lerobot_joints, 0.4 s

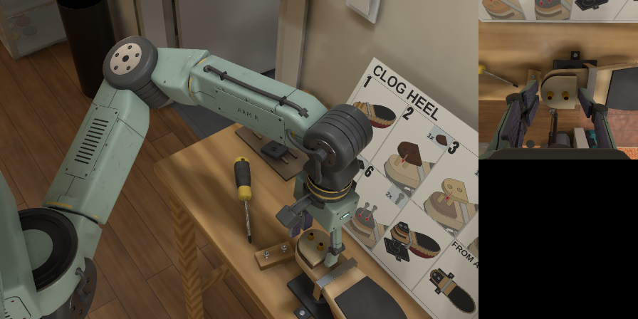R joints -50 111 72 111 -116 -99 -76, 637 -72 935, -1 1 -100, 18 -98 -1, 64. Torso joints 556. Base. Camera 319 -461 1691, 28 60 -75, 91 -42 0
{"j1.pos": -50.5, "j2.pos": 111.0, "j3.pos": 72.0, "j4.pos": 110.8, "j5.pos": -116.3, "j6.pos": -98.7, "j7.pos": -76.1, "grip.pos": 53, "t1.pos": 556.3, "forward.pos": 0.0, "left.pos": 0.0, "turn_left.pos": 0.0}

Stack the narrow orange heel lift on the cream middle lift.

{"j1.pos": -55.1, "j2.pos": 114.0, "j3.pos": 68.9, "j4.pos": 109.3, "j5.pos": -116.3, "j6.pos": -98.9, "j7.pos": -77.7, "grip.pos": 53, "t1.pos": 555.9, "forward.pos": 0.0, "left.pos": 0.0, "turn_left.pos": 0.0}
